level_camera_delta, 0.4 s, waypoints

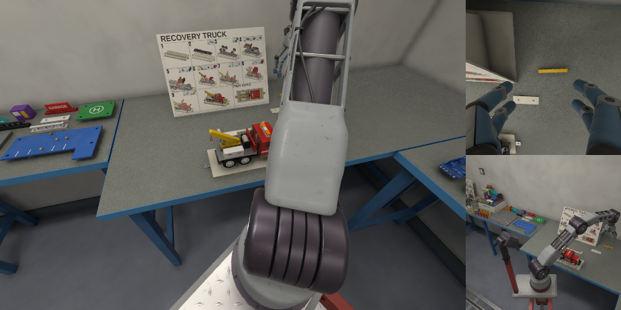R 240 340 805, 0 100 -1, 95 1 32, 98, tips 18 -57 147, 18 57 147, -18 57 147, -18 -57 147. Base. Camera 1271, 0 73 68, 100 0 0

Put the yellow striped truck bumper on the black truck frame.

R515566540501499500499t500500500i500500500m500501500r500500500 B500500500
